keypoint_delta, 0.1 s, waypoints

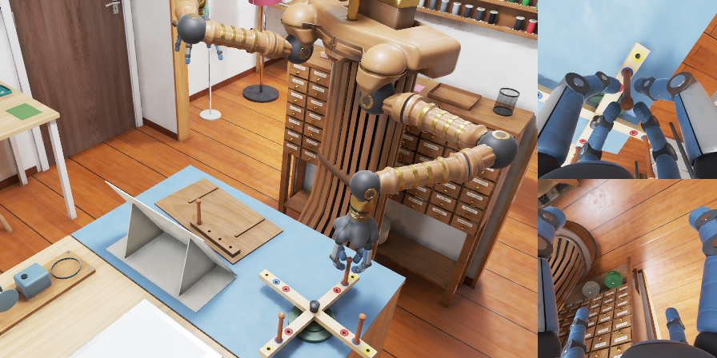R -278 882 2222, -1 100 0, 34 1 94, 195, tips 0 -110 179, 109 0 179, 0 109 179, -109 0 179. L 298 1049 1065, 0 100 0, 85 0 53, 33, tips 0 26 179, 27 0 178, 0 -27 179, -27 0 179. Base. Camera 1204, 3 58 81, 100 -5 0

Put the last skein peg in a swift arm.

R500500500500500500500500500 L499478500t500500500i500500499m500500500r500500500 B500500499
